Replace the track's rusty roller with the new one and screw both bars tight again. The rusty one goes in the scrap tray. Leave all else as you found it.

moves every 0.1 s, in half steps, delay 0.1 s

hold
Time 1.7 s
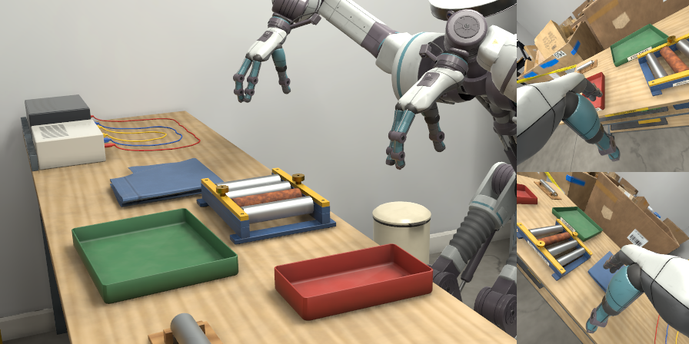C517 R501583721500600500424500435119t521486652i530630654m506630655e542526852 L577594601499600501576500564119t522514652i530370654m506370654e694589576

hold
Li501500500m501500500
Li503500500m502500500
Lm503500500
Li503499500
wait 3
R501500504 L498500502i500501500
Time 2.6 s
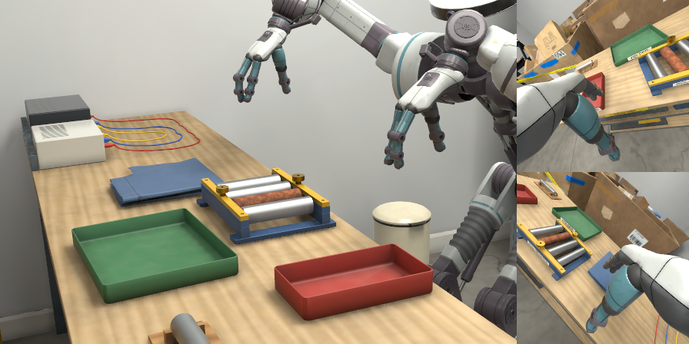C517 R501583721500600500424500435119t521486652i530630654m506630655e542526852 L577594601499600501576500564119t522514652i534370653m509370654e694589576

R499500522500506500500 L484500515500502500500t500497501i500504501m500504500
R496500543500510500500 L466500529500506500500t500493501i500507501m500507500
R495500563500514500500 L452500542500508500500t500490501i500509501m500510500
R493502576500516500500 L444500547500508500500t500489500i500510500m500511500
R495502572500516500500 L446500547498508500500t500490500i500510500m500511500
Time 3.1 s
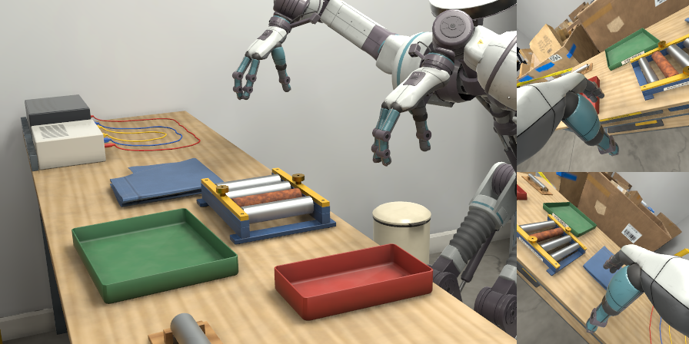C517 R500583731500600500419500442119t521486652i530630654m506630655e544534859 L570594607499600501579500561106t522505653i534379655m509378654e686590576

R497502563502516500500e502580538 L453500539498508500500t500490500i500510500m500511500e442494503
R498500555504514499500e507560531 L459500535500506500500t500489500i500511500m500511500e450492504
R498500555502512500500e539510532 L459500535500506500500t500488500i500511500m500511500
R497500563502514500500e576458537 L455500539500508500500t500488500i500511500m500511500
R499498571502516500500e585454538 L454498541500508500500t500489500i500511500m500511500
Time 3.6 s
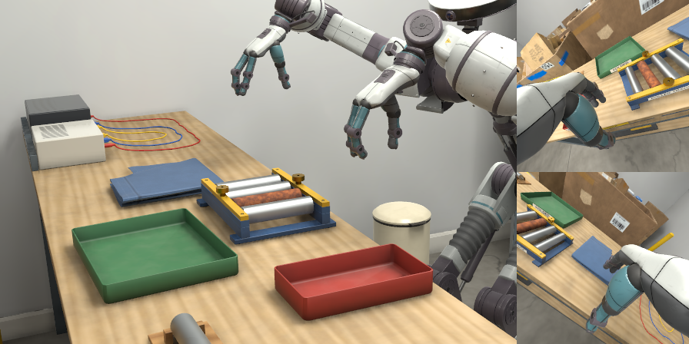C517 R499584747500600499412500453119t521486652i530630654m506630655e548550870 L557594618500600500583500556072t522489653i534396655m509396654e670589577

R498498577502518500500 L448500546500508500500t500490500i500511500m500511500
R494500584502520500500 L439502552500510500500t500491500i500511500m500511500
R491502588500520500500 L434502557500510500500t500491500i500506500m500505500
R493500590500520500500 L434500557498510500500t500492500i500506500m500505500
R496498592500522502500 L436500556498510502500t500498500m500504500e429488523
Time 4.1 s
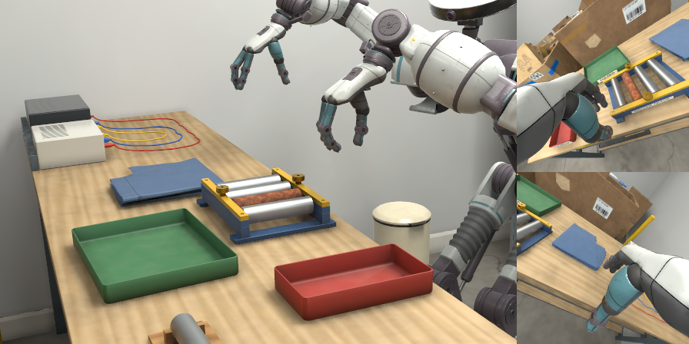C517 R498584769500600500405500469119t521486652i530630654m506630655e572541880 L542594631500600501587499549043t522474653i534411655m509410655e651589580

R496498592502522502500e573506525 L436500556500510502500t500498500
R495500590502520500500e566512522 L435500554500510500500t500496499i500503499m500502499
R491502590502520500500e567502516 L433506555500512500500t499500500i500500499m501500500
R491502590502522500500 L439520552500510502500t500499500i500499500
R495498590500522500500 L448536546500508502500
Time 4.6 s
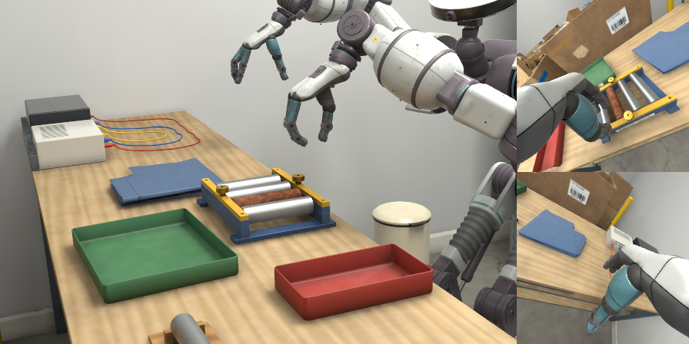C517 R496584794500600500401500488119t521486652i530630654m506630655e593541887 L524595646501600500592499540035t521470653i534415654m509414654e632586587

R497498587500520500500 L466558531
R495498588502520500500 L484574515
R495500574502518500500 L496572503i500501500m499500500
R496500553502512500500 L500554500500502502500
R498500529502506502500 L502530498
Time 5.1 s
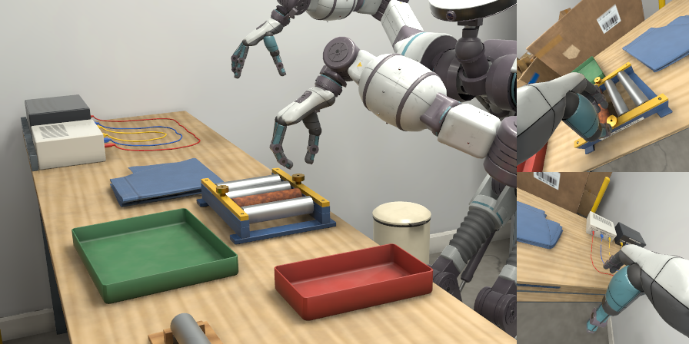C517 R495584816500600500400500506119t521486652i530630654m506630655e609540888 L518611651500600500593500537036t522470653i534414655m509414654e626595591

R500500510 L500514500
R500500500500502500500e496504503 Le502492498
hold
L500498500
hold
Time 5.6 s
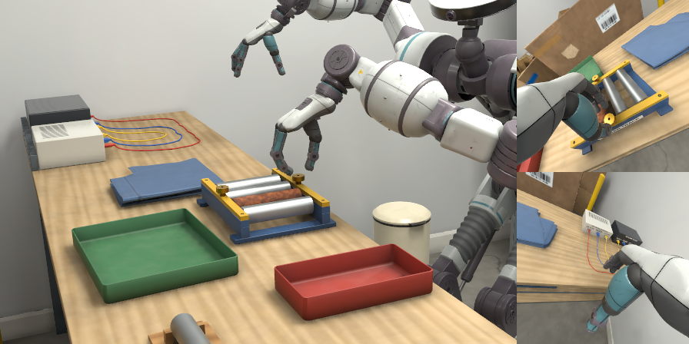C517 R495583818500600500400500508119t521486652i530630654m506630655e611540888 L518613651500600500593500537036t522470653i534414655m509414654e628597591

R500500500
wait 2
L501510504
L501522508500500498500i500501500m500501500
L501528506t500496500i500504500m500504500
L500528502t500493499i500504499m500503499
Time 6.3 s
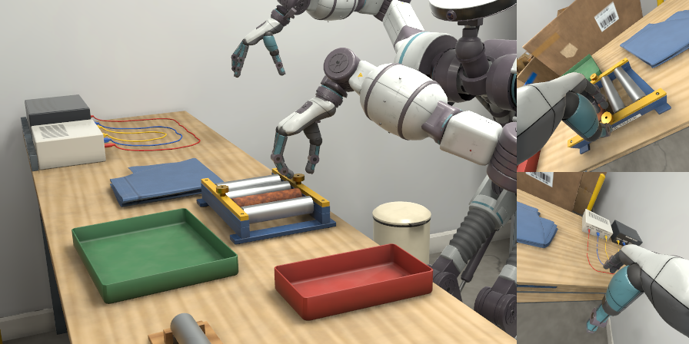C517 R495583818500600500400500508119t521486652i530630654m506630655e611540888 L518615652500600500593500537035t522470653i534414655m509414654e627598591

L509520493t500501500i500501500m500501500
L518508485t500499500i500501500m500501500
L518500473t501491498i499505499m500505499
L513500466t502478494i498513497m500510496
L488500488t502477493i498515496m500510496
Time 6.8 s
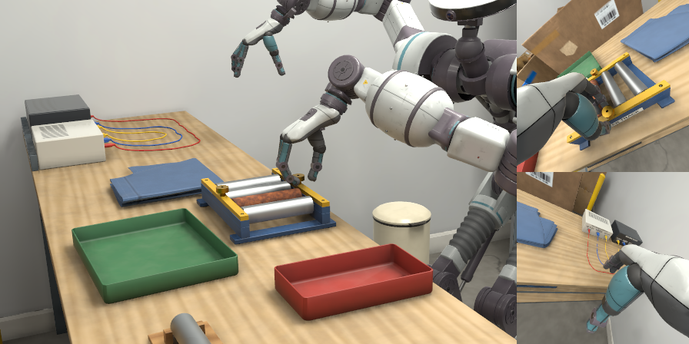C517 R495584818500600500400500508119t521486652i530630654m506630655e611540888 L521619649500600500593500537024t522462652i534416655m509419654e631601589

L461500524t499509502i500500501m500496501e459492520
L465498560i501494502m500493504e445488526
L486498579t505519505i501492502
L518502552t513509503i500497500
L543500491t506502501
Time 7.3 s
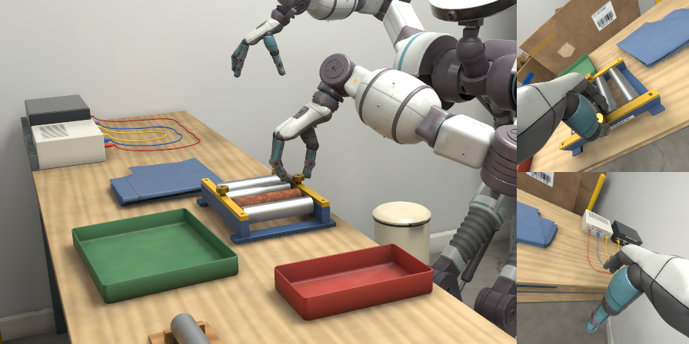C517 R495584818500600500400500508119t521486652i530630654m506630655e610540888 L517619658501600500593499536031t520469653i534417655m509418655e624600593

L540500441t501498500i500501500m500502499
L519502422t499495499m499510497
L486502458t498496499i499505499m500511496
L457502513i498508498m500503499e462492518
L460500557i500502499m500499500e444492529
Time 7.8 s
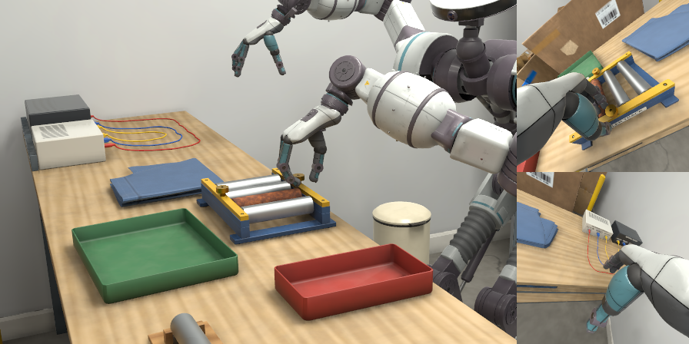C517 R495583817500600500400500508119t521486652i530630654m506630655e610540888 L520619648500600501593500537028t522467653i534417655m509419654e632601589

L487498573e453494525
L522500537t503495500e494500503
L548500483e541506478
L539500439t500499500e558504469
L517502425m499510498
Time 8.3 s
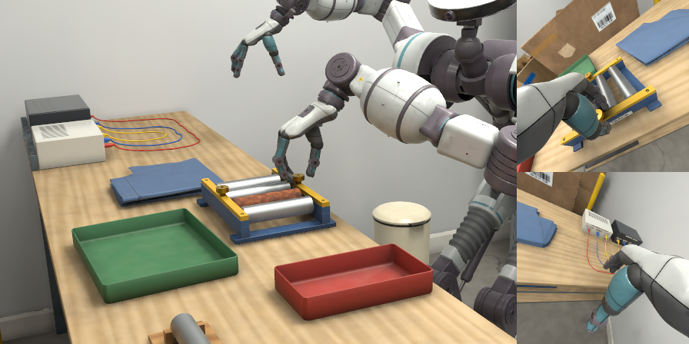C517 R494584818500600500400500508119t521486652i530630654m506630655e611540889 L521619655500600499593500536033t521466653i534417654m510407656e627600592

L486504458m499511498
L459502512i498508499m500503500
L462500554i499502500m500499500
L488500571m500498500e455494525
L522500537t504496500i500499500e494496503
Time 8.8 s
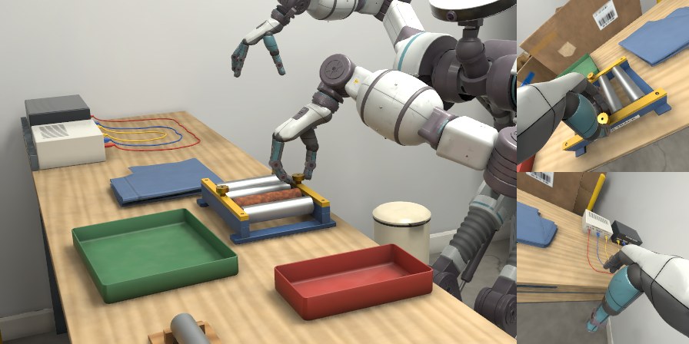C517 R495583818500600500400500508119t521486652i530630654m506630655e611540888 L516619655501600500593499537030t519469653i534419654m509418654e626601592

L546498483e539502478
L539500439e558504469
L517502425m499510498
L486504458m500510498
L459502512i498508499m500502500
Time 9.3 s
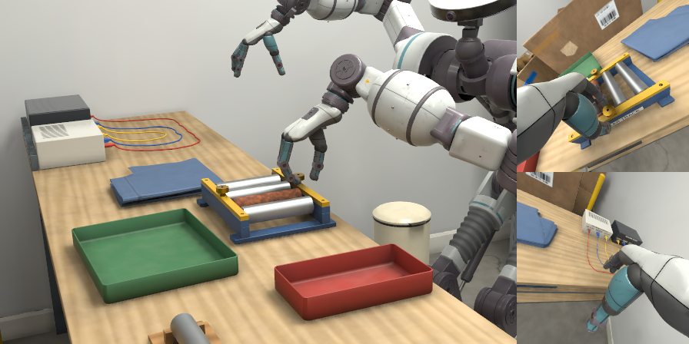C517 R495583818500600500400500508119t521486652i530630654m506630655e611540888 L521619648500600500593500537030t521466653i534414655m509417654e632600589

L462500554i499502500
L488500571
L522500537i500499500m500499500e494496503
L546500483e541498478
L539500439e560502469
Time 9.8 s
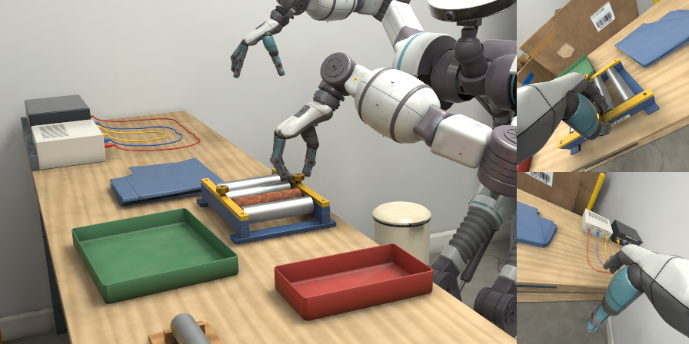C517 R494584819500600500400500508119t521486652i530630654m506630655e611540888 L518619658500600500593500536031t521467654i533418654m510412656e624600593

L517502425m499510497e551504474
L486504458i499506499m499510497e509500495
L459502512i499508499m500502500e464496518
L462498554i500502500
L488500571m500499501
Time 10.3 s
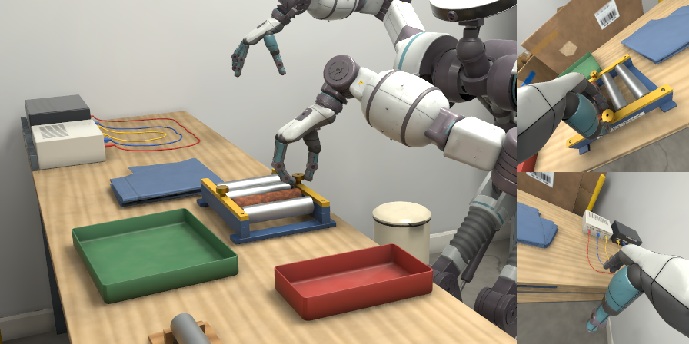C517 R495583818500600500400500508119t521486652i530630654m506630655e611540888 L517619651501600500593499537030t519469654i534418654m509419654e629600590

L522500537i500499500m500499500
L548500483
L539498439
L517502425m499510497e551498474
L484504458i498506499m499511497e509494495
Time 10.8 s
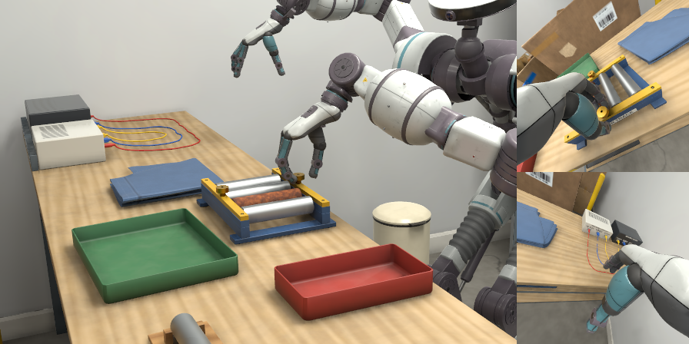C517 R495584818500600500400500508119t521486652i530630654m506630655e611540889 L521618652500600500593500536034t521466653i536410656m509414655e629601590

L459502510i498508499m500503500e464494518
L462500554i500503500m500500501e446496528
L488498571i501500500e455496525
L516500538i500499500m500499500e491500505
L532500485i500499500e528502484
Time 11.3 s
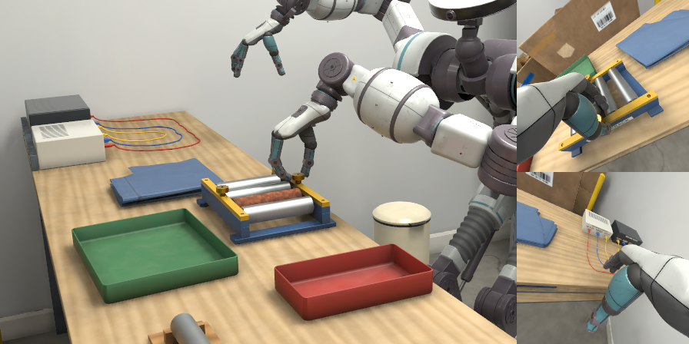C517 R494584818500600500400500508119t521486652i530630654m506630655e610540888 L516619659501600500593499536028t521467654i534419655m509418655e624600593

L522500460
L501502465
L491502483m499507498
L493500495m500504499
Lm500501500
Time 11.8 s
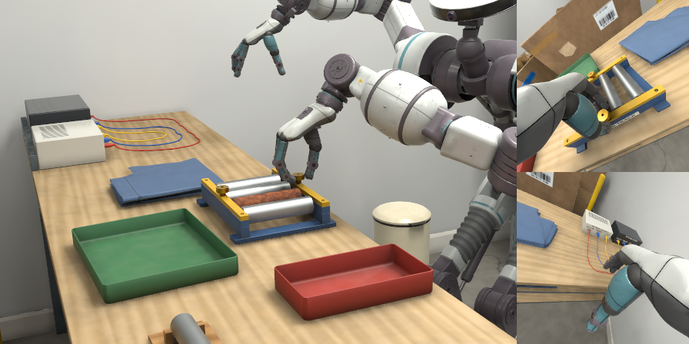C517 R495583818500600500400500508119t521486652i530630654m506630655e611540888 L519619653500600500593500537028t521466653i534417655m509417655e628600591

Lm500499500
L502500498
L509500493
L516500483
L518500473
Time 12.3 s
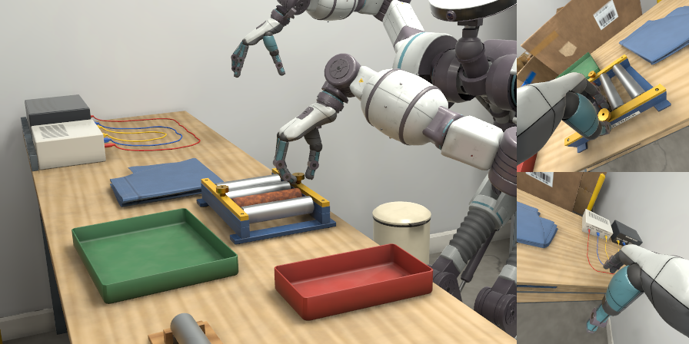C517 R495583818500600500400500508119t521486652i530630654m506630655e611540888 L519619652500600500593500537028t521466653i534417655m509418654e628600591

L515500463
L490500487i499504499
L461500524i499504499e459492520
L462500558i500501500e444490529
L487500573e453492525
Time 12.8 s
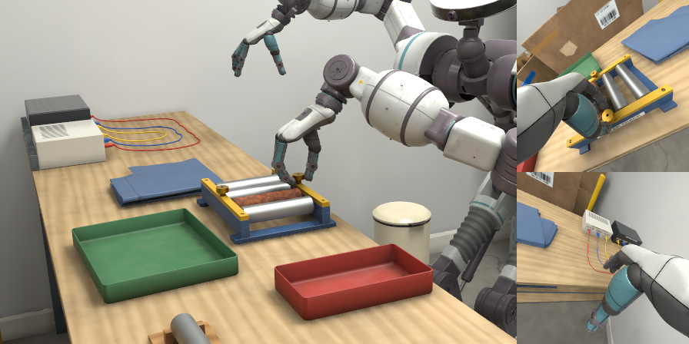C517 R495583818500600500400500508119t521486652i530630654m506630655e611540888 L517619651501600500593499537031t519469654i533418654m509418654e629600590

L522500539e493502505
L548500485e537504480
L539498439
L517502425m499511498
L484504458m500511497
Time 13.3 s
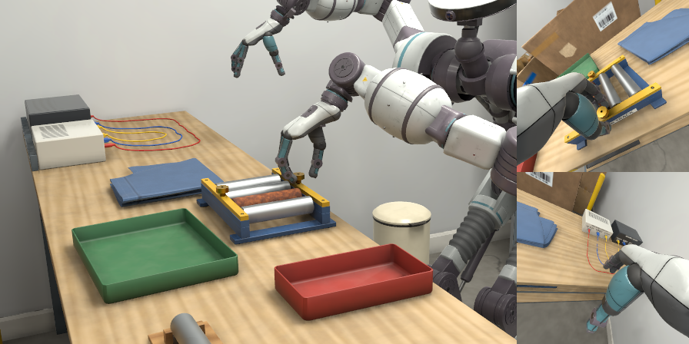C517 R495584818500600500400500508119t521486652i530630654m506630655e611540889 L521618652500600500593500536034t521466653i536411656m509414655e629600590

L459502512i498508498m500503499
L462500554i499502499m500499500
L488500571e455494525
L522500537e494496503
L548500483e539500478
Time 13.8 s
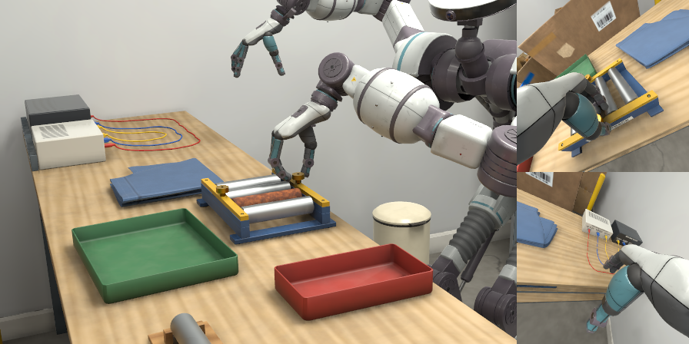C517 R494584818500600500400500508119t521486652i530630654m506630655e610540888 L516619659501600500593499536028t521467654i533419654m509418654e624600593

L539500439
L517502425m499510498
L486504458m499511498
L459502512i499508499m500503499
L462500554i500502500m500499500
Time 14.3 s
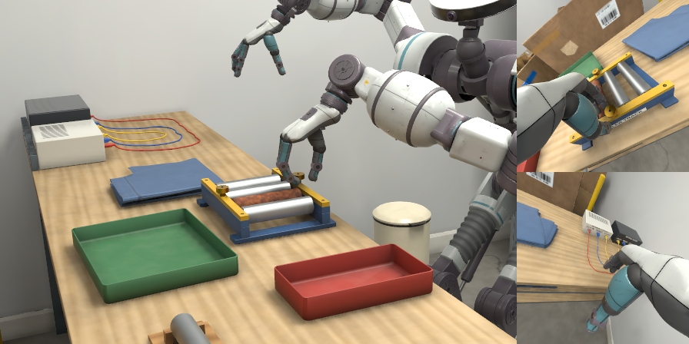C517 R495583817500600500400500508119t521486652i530630654m506630655e610540888 L519619648500600500593500537027t521466653i533417654m509419654e632601589

L488500571m500498500e455492525
L522500535i500499500e498496500
L548500483e537502480
L539500439e558506469
L517504427m499510498e551504474
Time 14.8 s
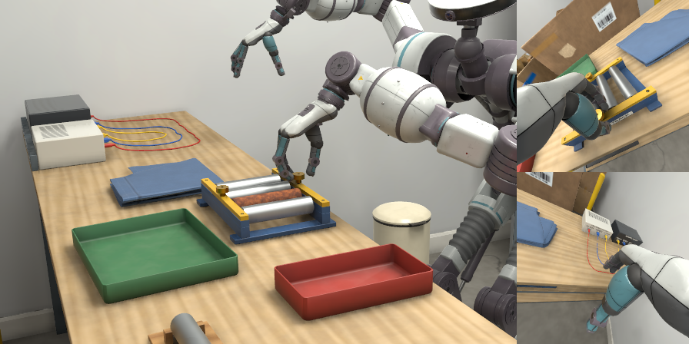C517 R494584819500600500400500508119t521486652i530630654m506630655e611540888 L520618657500600499593500537032t521466653i534418654m510409656e626600592

L484506460m500510498e511502494
L457502513i499507499m500502500e463500520
L462500554e446494528
L488500571i500501500
L516500536i500499500m500499500
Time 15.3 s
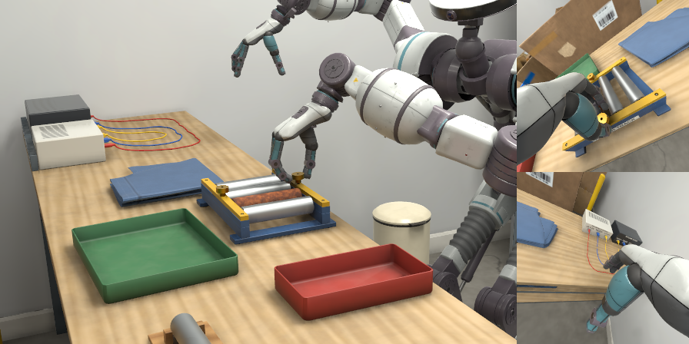C517 R495584818500600500400500508119t521486652i530630654m506630655e611540888 L516619655501600500593499537030t521469654i534419654m509419654e626600592

L532500485
L522500460
L501502467t500498500m500503499
L490502485t500495500
Lt500495500i500499501
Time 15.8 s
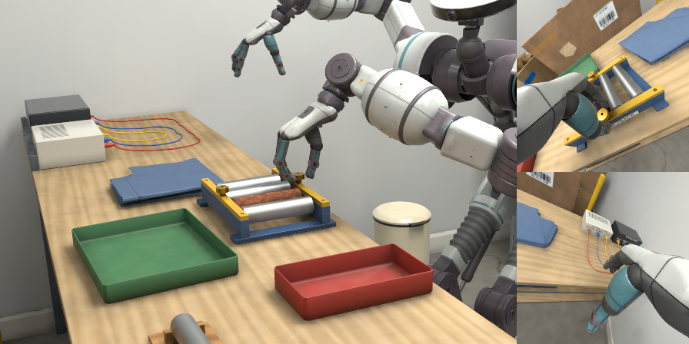C517 R495583818500600500400500508119t521486652i530630654m506630655e611540888 L519619653500600500593500537028t522465653i534417654m509416655e628601591

L498498500t500495500m500499500
Lt500496499i500501500m500503499
L500502498t501489497i499506498m499506498
Lt502482494i499509497m499510497
L498496500t502480493i499509497m499509497
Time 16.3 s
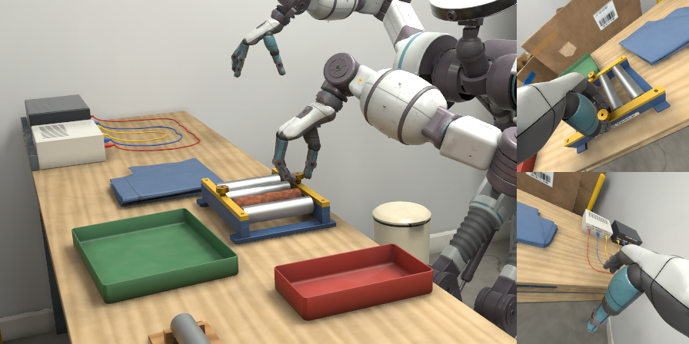C517 R495583818500600500400500508119t521486652i530630654m506630655e611540888 L518618653501600500593500537024t522462653i534418654m509418654e627601591

L498490498t502480494i499509498
L498488498
Lm500507498
hold
hold
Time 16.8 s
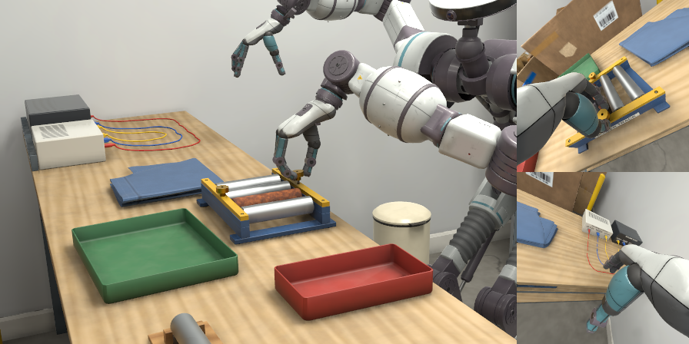C517 R495583818500600500400500508119t521486652i530630654m506630655e611540888 L519617653501600500593499537020t522461653i533420654m508421654e627600591

L498484498
L500470498e498478498
L502464488
L508468472
L520480442500498500500
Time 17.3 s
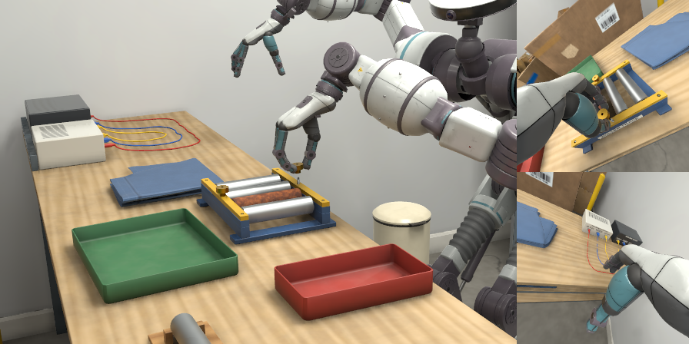C517 R495584818500600500400500508119t521486652i530630654m506630655e611540888 L519612652501600500593500537020t522460653i534419654m509421654e627597591

L528492417500496500500
L533500400e574502467
L535500398500496500500e576500468
L535500398500496500500e575502473
L533500400500496500500e571502477
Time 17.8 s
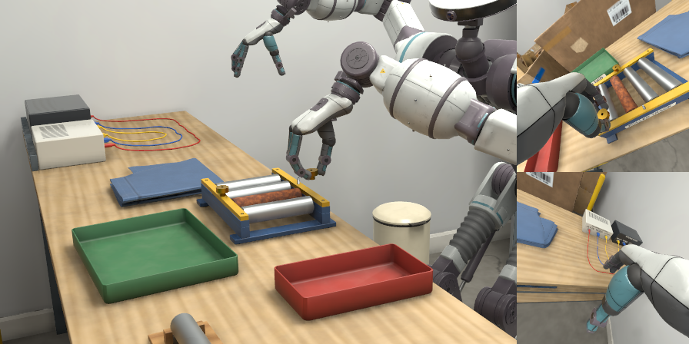C517 R495583818500600500400500508119t521486652i530630654m506630655e611540888 L526610630500600500592500539020t522460653i534419654m509421654e642596584

L533500398500496500500e570502479
L533506400e564506484
L532524406500496500500e567510486
L528544417
L518572447
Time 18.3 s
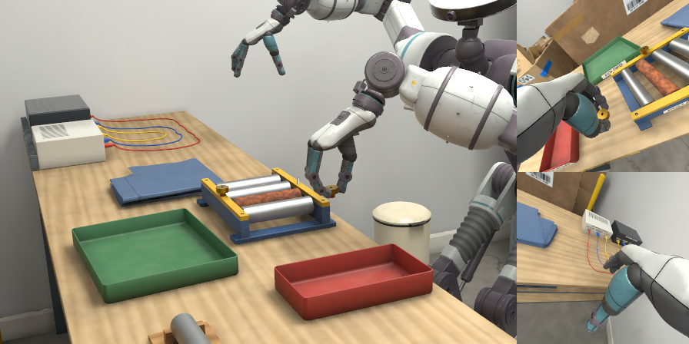C517 R495583818500600500400500508119t521486652i530630654m506630655e611540888 L535613602500600500591500542020t522460653i534419654m509421654e661598579

L508590474
L503584493
L500566500t501482494m500508497
L500544502
L500530502t500486496i499507498m500506498e506506501
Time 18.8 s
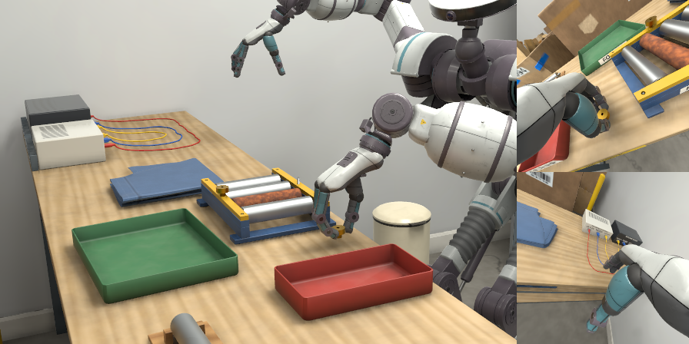C517 R495583818500600500400500508119t521486652i530630654m506630655e611540888 L537633596500600500590499543020t522460653i534419654m509421654e669607579

L500514500t500495499i500502499m500502499
L500506500t500501500i500499500m499500500
Lm500499500
Li500499500m500499500
Lt500500499i500499500m500499500
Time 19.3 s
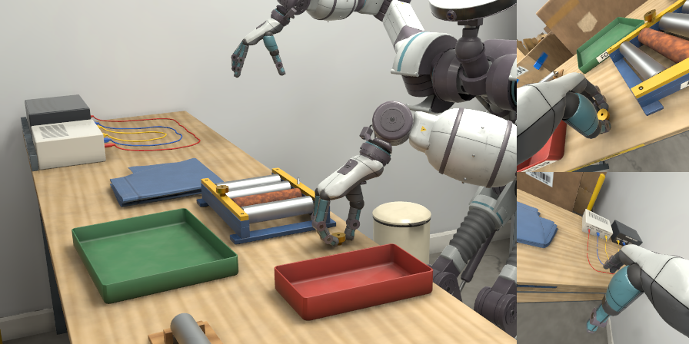C517 R495583818500600500400500508119t521486652i530630654m506630655e611540888 L537636596500600500590500543023t522463653i534418654m509419654e670608579

Lt500502500i500497500m500497500
Lt500509500i500493500m500492500
Lt500510500i500494500m500493500
Lt500507500i500497500m500497500
L500490500t500502500i500501500
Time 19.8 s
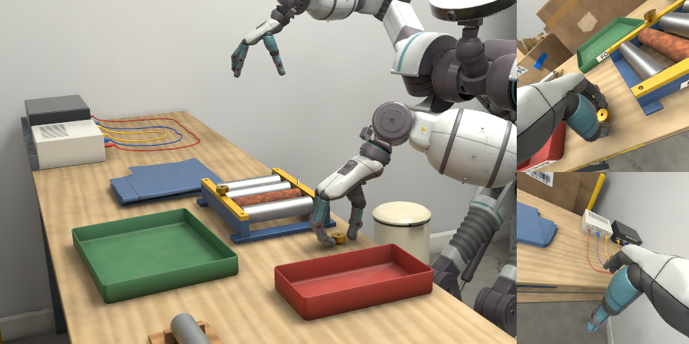C517 R495583818500600500400500508119t521486652i530630654m506630655e611540888 L537636596500600500590500543039t521471653i534411654m509412654e670608579

L500468500
L498440500
L494412503
L479402511i500499500m500499500e459452498
L456410527t500495500i500501500m500501500
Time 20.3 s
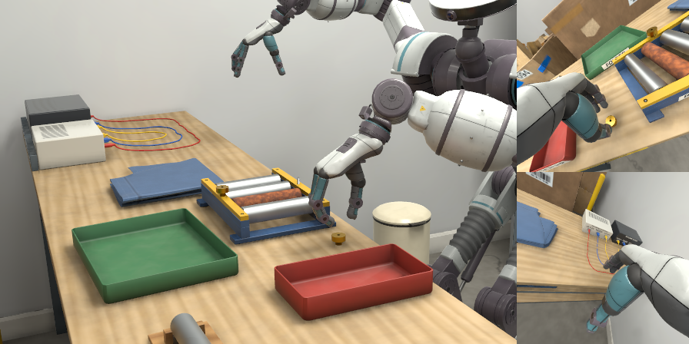C517 R495583818500600500400500508119t521486652i530630654m506630655e611540888 L536621597500600500590500543038t521472653i534413654m509413654e667604579

L432434543500502500500t500499500i500500501m501500500
L411468554t500497500i500501500m500501500
L404490559498502500500t500501500e397486530
L402500561498502500500t500501500e396486536
L402500561498502500500e403488539
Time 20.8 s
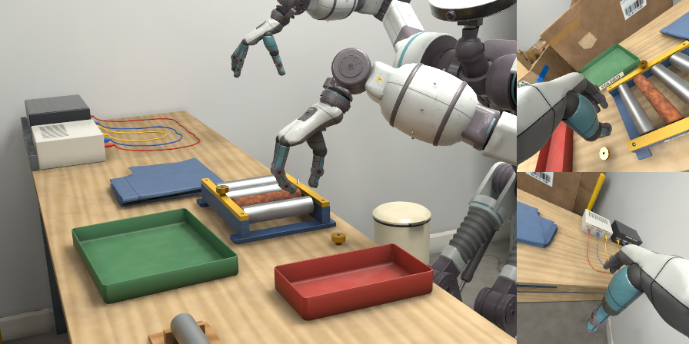C517 R495584818500600500400500508119t521486652i530630654m506630655e610540888 L516610610501600500591499541035t522469653i534414654m509413654e644596583

L402500559500504500500e402490545
L402500559e408490548
L402500561498502502500e411490552
L404500559498502502500e415488555
L407502556498502502500e418488559
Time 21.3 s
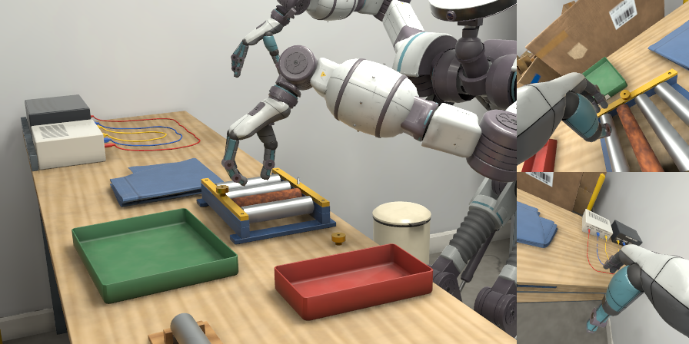C517 R495583818500600500400500508119t521486652i530630654m506630655e610540888 L492610624501600500592498539036t521470653i534414654m509413654e618593595

L422504548e437488550
L448514532e459500535
L472516514500502502500
L488512504500502502500
L498502500
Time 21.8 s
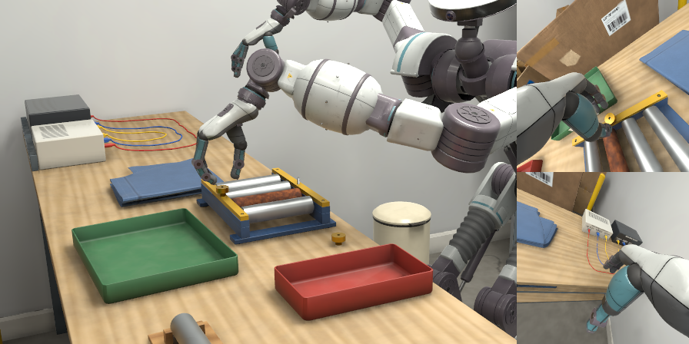C517 R495584818500600500400500508119t521486652i530630654m506630655e610540888 L475612635501600500593499537036t521470653i534414654m509413654e603591607

hold
hold
hold
hold
L498516502500500502500
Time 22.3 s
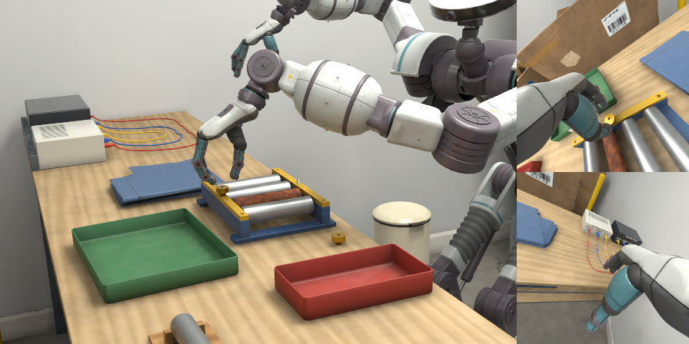C517 R495583818500600500400500508119t521486652i530630654m506630655e611540888 L475612635501600500593499537036t521470653i534414654m509413654e603591607

L499530506t500499500i500501500m500501500
L499536504t500496500i500504500m500504500
L500530500t500500501i500501500m500501500
L509520493t500495499i500502500m500501500
L518506483t500499500
